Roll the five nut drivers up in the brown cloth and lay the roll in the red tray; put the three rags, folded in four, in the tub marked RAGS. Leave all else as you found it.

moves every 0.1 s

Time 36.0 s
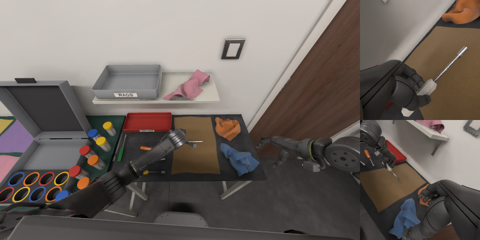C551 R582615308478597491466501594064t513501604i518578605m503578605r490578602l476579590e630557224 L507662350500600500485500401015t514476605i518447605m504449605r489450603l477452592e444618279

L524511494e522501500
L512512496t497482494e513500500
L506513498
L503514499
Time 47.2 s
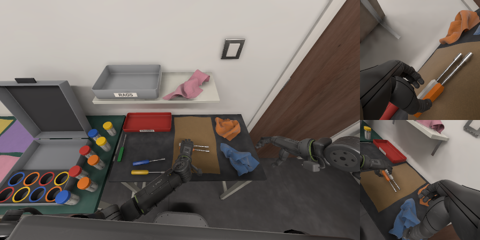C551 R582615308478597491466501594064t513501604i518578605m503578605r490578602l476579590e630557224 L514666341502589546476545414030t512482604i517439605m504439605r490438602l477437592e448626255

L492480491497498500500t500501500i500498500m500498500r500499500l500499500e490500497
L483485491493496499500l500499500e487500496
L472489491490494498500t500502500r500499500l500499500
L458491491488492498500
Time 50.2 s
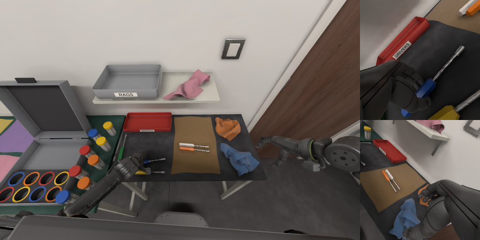C551 R582615308478597491466501594064t513501604i518578605m503578605r490578602l476579590e630557224 L454672324500600500499500400022t512478604i517443605m504445605r489447603l477442592e407613242

Lt500497500i500503500m500505500r500506500l500505500
Lt500496500i500503500m500505500r500506500l500506500
Lt500501500i500503500m499500500r500506499l500506500
Lt500497499i501500500m500501499r500500499l500503500
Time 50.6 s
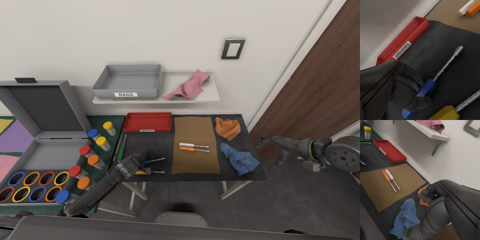C551 R582615308478597491466501594064t513501604i518578605m503578605r490578602l476579590e630557224 L454672324500600500499500400018t513478605i517445605m503448606r489452603l477449592e407613242

Lt501489497i500503499m500502499
Lt501482495i500506498m500504498r500497500
Lt501481494i499508497m500505498r500501499
Lt501483495m500506498r501503499
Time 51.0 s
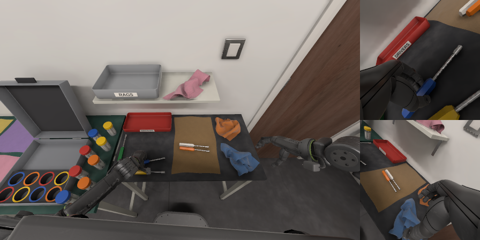C551 R582615308478597491466501594064t513501604i518578605m503578605r490578602l476579590e630557224 L454672324500600500499500400016t513475604i517445605m503448605r489450602l477450592e407613242

Li500509498
Lt500484495i500509498
hold
hold
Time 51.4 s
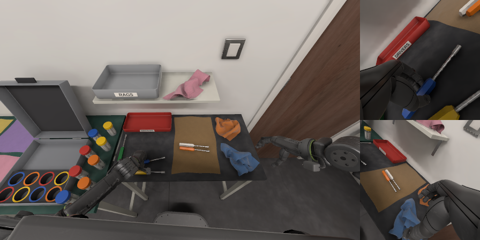C551 R582615308478597491466501594064t513501604i518578605m503578605r490578602l476579590e630557224 L454672324500600500499500400016t514475604i517445605m503448605r490451602l477450592e407613242

L501490500
L502481500
L504477501501501500500
L507479501503502500500
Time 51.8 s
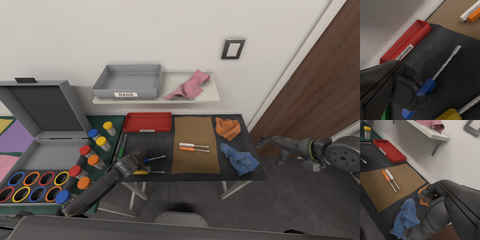C551 R582615308478597491466501594064t513501604i518578605m503578605r490578602l476579590e630557224 L455667324500600501499501400016t514475604i517445605m503448605r490451602l477450592e406613243

L517481503506504501500
L528483504509506501500
L541486507511507501500
L550488508512507501500e530517506
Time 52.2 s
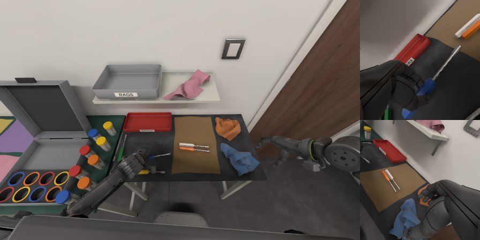C551 R582615308478597491466501594064t513501604i518578605m503578605r490578602l476579590e630557224 L464661326499599510493510401016t514475604i517445605m503448605r490451602l477450592e410616244

L555490509513507501500t499484495m501507497e535518508
L556492509513507501500
L555496508512507501500
L555499507511507500500
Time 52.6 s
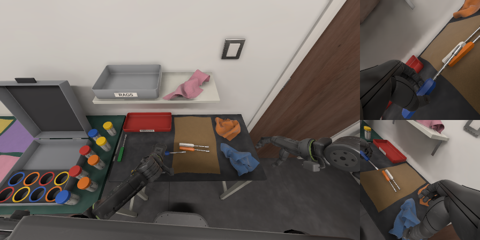C551 R582615308478597491466501594064t513501604i518578605m503578605r490578602l476579590e630557224 L483658330499597525484525404016t513476604i517445605m503448605r490451602l477450592e423622246

L557503507510507500500
L558506507510507500500e542510510
L554508506510506501500e539507510
L547509505510506501500
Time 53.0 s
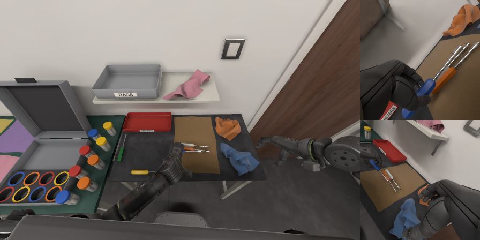C551 R582615308478597491466501594064t513501604i518578605m503578605r490578602l476579590e630557224 L504660334500593537476536410016t513476604i517446605m503449605r490451602l477450592e438626250

L533509505509505500500
L520511504507505500500r500501500
L509512503
L504513503
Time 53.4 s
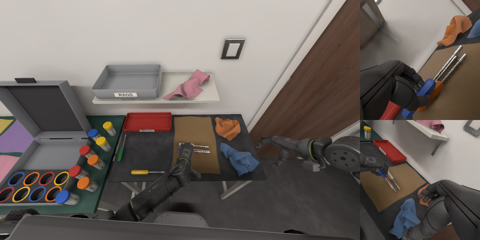C551 R582615308478597491466501594064t513501604i518578605m503578605r490578602l476579590e630557224 L513663336501589545471543415016t513476604i517446605m503448605r490451602l477450592e445626251

L501514502
L500514501
L500510500
hold
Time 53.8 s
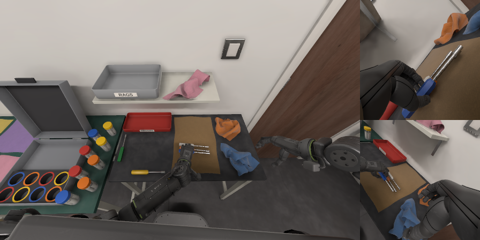C551 R582615308478597491466501594064t513501604i518578605m503578605r490578602l476579590e630557224 L514668337502589546471544415016t513476604i517446605m503448605r490451603l477450592e447626252

hold
hold
Lt499488496i500506498m500505498
Lt500496499i500502499m500502499r500501500
Lt500501500i500499500m500499500r500499500
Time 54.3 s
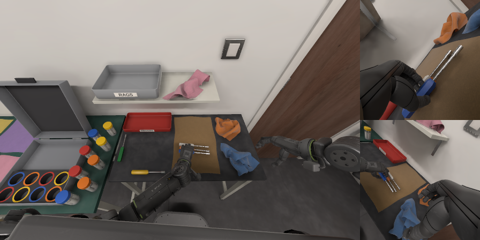C551 R582615308478597491466501594064t513501604i518578605m503578605r490578602l476579590e630557224 L514669337502589546471544415016t513476604i517446605m503448605r490451603l477450592e447626252

Lt500501500i500498500r500498500l500498500
Lt500501500i500498500m500498500r500497500l500497500
Lt500502500i500497500m500497500r500497500l500496500
Lt500505500i500495500m500493500r500493500l500493500
